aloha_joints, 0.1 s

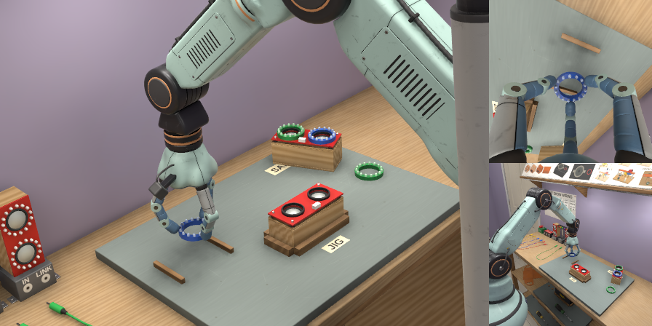R joints -5 36 89 -1 48 16, 550 48 944, 1 0 -100, 98 -18 1, 51, tips 0 -34 146, 29 16 146, -29 17 146. Torso joints 298. Base. Camera -293 697 1628, 65 -59 -48, -71 -70 -8
[-0.086, 0.637, 1.546, -0.016, 0.838, 0.274, 0.36, 0.000, -0.034, 0.146, 0.029, 0.016, 0.146, -0.029, 0.017, 0.146, 0.298, 0.000, 0.000, 0.000]

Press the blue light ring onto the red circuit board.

[-0.023, 0.559, 1.616, -0.006, 0.844, 0.231, 0.26, 0.000, -0.029, 0.145, 0.023, 0.013, 0.145, -0.022, 0.012, 0.144, 0.298, 0.000, 0.000, 0.000]
